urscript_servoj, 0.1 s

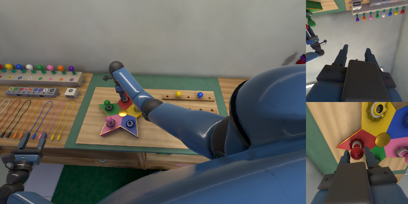R joints -8 42 54 0 -96 128, 664 -132 894, 0 0 -100, -87 50 0, 48. L joints 36 -5 107 76 -60 87, 548 321 1006, 92 -37 -10, 38 86 33, 54. Torso joints 701. Base. Camera 93 -34 1617, 49 -27 -83, -48 -88 0
servoj([-0.1412, 0.7321, 0.9381, 0.0030, -1.6676, 2.2330]) # right
rq_move(126) # right
servoj([0.6231, -0.0906, 1.8599, 1.3287, -1.0449, 1.5230]) # left
rq_move(108) # left
set_torso([0.701])
set_base([0.000, 0.000, 0.0000])

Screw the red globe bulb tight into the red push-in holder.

servoj([-0.1410, 0.7336, 0.9351, 0.0031, -1.6667, 2.1062]) # right
